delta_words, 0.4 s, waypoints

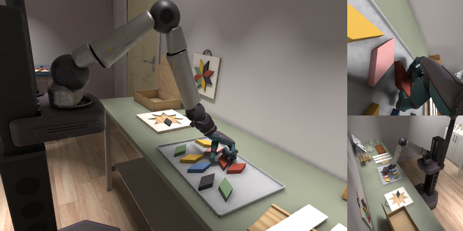R 237 452 713, 13 88 -45, 97 -1 26, 32, tips 16 15 108, 16 79 109, 6 44 74, -10 40 66, -21 39 60. Base. Camera 465, 3 35 94, 100 -8 0

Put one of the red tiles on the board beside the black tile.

R down 1 close 7t501505499i501495499m500500500r500500500l500500499
